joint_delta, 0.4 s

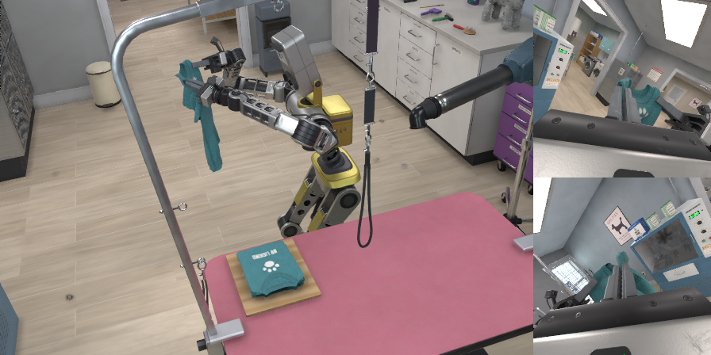R joints 93 31 -39 116 -142 72 71, 480 -76 1392, 89 43 14, 45 -79 -42, 4. L joints 146 47 -117 104 42 -5 -75, 511 72 1386, 69 -71 14, -71 -63 31, 4. Torso joints 374. Base. Camera 574 1901 2189, -14 -81 -57, -97 22 -8

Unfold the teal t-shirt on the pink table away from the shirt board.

R499500499498499499499496 L498499500497500502500501 B449500500
